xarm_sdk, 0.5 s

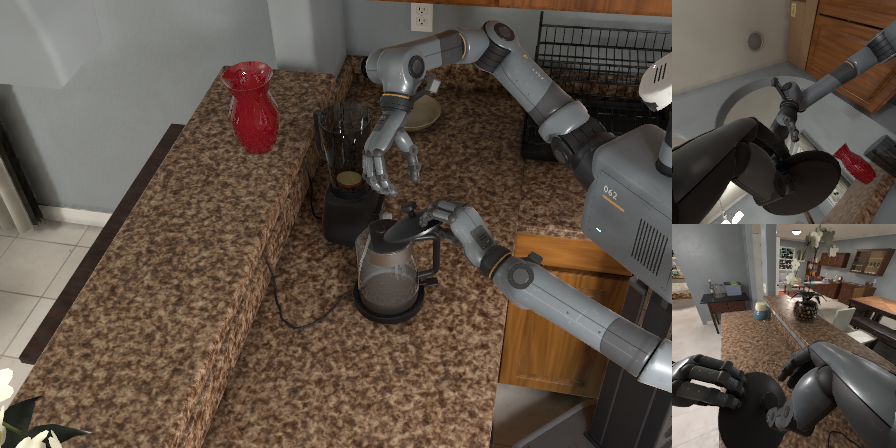R 501 -258 537, -8 52 -85, 100 7 -5, 39, tips 17 19 124, 26 75 125, 6 75 125, -15 75 121. L 482 -171 488, 27 -86 -43, 0 44 -90, 14, tips 17 -31 123, 25 -62 124, 6 -62 124, -14 -58 121. Camera 1142 713 1540, -33 -65 -69, -86 51 -7
right.set_servo_cartesian([501.2, -257.8, 537.2, -176.6, -31.4, 92.0])
right.set_gripper_position(349)
right.move_thumb(17.2, 18.9, 123.8)
right.move_index(26.1, 74.7, 125.0)
right.move_middle(5.6, 74.9, 124.6)
right.move_ring(-15.1, 75.0, 121.0)
left.set_servo_cartesian([481.6, -171.1, 487.7, -115.4, 7.0, -165.8])
left.set_gripper_position(125)
left.move_thumb(16.6, -31.5, 123.1)
left.move_index(24.9, -62.0, 124.4)
left.move_middle(5.6, -62.1, 124.4)
left.move_ring(-13.6, -58.2, 121.1)

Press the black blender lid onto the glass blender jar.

right.set_servo_cartesian([500.8, -256.3, 533.8, -176.7, -31.6, 92.0])
right.set_gripper_position(346)
right.move_thumb(17.1, 18.9, 123.7)
right.move_index(26.0, 74.8, 125.0)
right.move_middle(5.6, 74.6, 124.6)
right.move_ring(-15.4, 75.1, 121.0)
left.set_servo_cartesian([481.1, -173.3, 487.8, -115.4, 7.0, -165.8])
left.set_gripper_position(0)
left.move_thumb(18.5, -47.2, 118.2)
left.move_index(24.0, -52.2, 121.3)
left.move_middle(5.6, -58.1, 123.4)
left.move_ring(-13.6, -55.2, 120.1)
